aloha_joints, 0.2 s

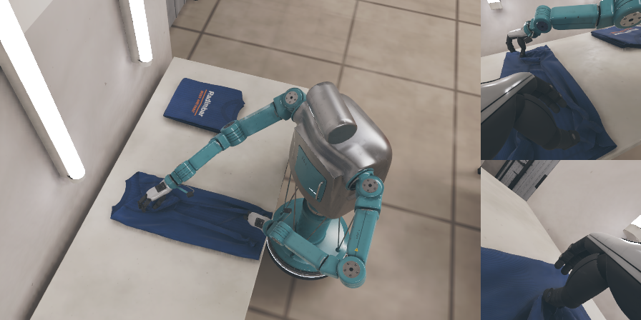R joints 62 19 -41 56 12 -35 34, 776 -225 57, 45 1 -89, 89 2 45, 37, tips 15 21 125, 21 73 125, 4 73 125. L joints 84 48 -94 117 87 -34 28, 401 37 80, -39 -38 -84, -70 72 0, 44, tips 15 -17 125, 21 -76 125, 4 -77 125. Torso joints 251. Base. Camera 937 700 1726, -30 -48 -83, -87 49 4
[1.473, 0.835, -1.640, 2.044, 1.522, -0.599, 0.496, 0.46, 0.015, -0.017, 0.125, 0.021, -0.076, 0.125, 0.004, -0.077, 0.125, 1.087, 0.333, -0.723, 0.983, 0.212, -0.604, 0.596, 0.39, 0.015, 0.021, 0.125, 0.021, 0.073, 0.125, 0.004, 0.073, 0.125, 0.251, 0.000, 0.000, 0.000]

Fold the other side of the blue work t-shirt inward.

[1.559, 0.833, -1.658, 2.091, 1.456, -0.645, 0.595, 0.46, 0.015, -0.017, 0.125, 0.021, -0.076, 0.125, 0.004, -0.077, 0.125, 1.110, 0.356, -0.729, 1.045, 0.268, -0.696, 0.567, 0.39, 0.015, 0.020, 0.124, 0.021, 0.073, 0.125, 0.004, 0.073, 0.125, 0.251, 0.000, 0.000, 0.000]
